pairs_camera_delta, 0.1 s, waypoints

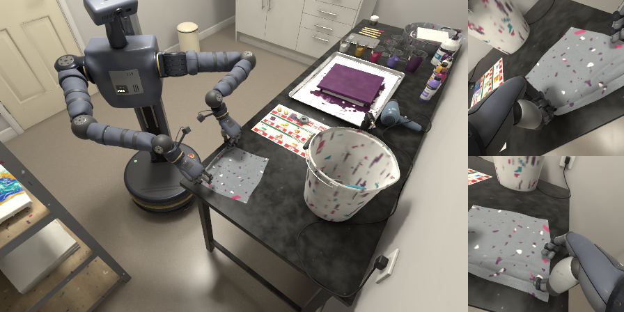R -124 82 1073, 29 45 84, 72 47 -50, 46, tips 15 17 125, 24 77 126, 6 77 125, -10 40 66, -21 39 60. L -22 -52 1176, -6 63 77, -78 -51 36, 0, tips 15 -39 124, 21 -48 125, 4 -48 126, -13 -47 122, -28 -49 109. Camera 898, 0 -66 -75

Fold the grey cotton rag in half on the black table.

R: position x=+0 y=+9 z=+11 rotation rx=-0.9 ry=-0.5 rz=+0.4 grip=+1 thumb thumb_x=-1 thumb_y=+0 thumb_z=+0 index index_x=+1 index_y=+0 index_z=+0 middle middle_x=+0 middle_y=-1 middle_z=+0 ring ring_x=+0 ring_y=+0 ring_z=-1 little little_x=+0 little_y=+0 little_z=+0 | L: position x=+0 y=+0 z=+0 rotation rx=-0.1 ry=+0.1 rz=-0.1 thumb thumb_x=+2 thumb_y=-14 thumb_z=-5 index index_x=-1 index_y=+9 index_z=-3 middle middle_x=+1 middle_y=+4 middle_z=-3 ring ring_x=+0 ring_y=+0 ring_z=+0 little little_x=+0 little_y=+0 little_z=+0
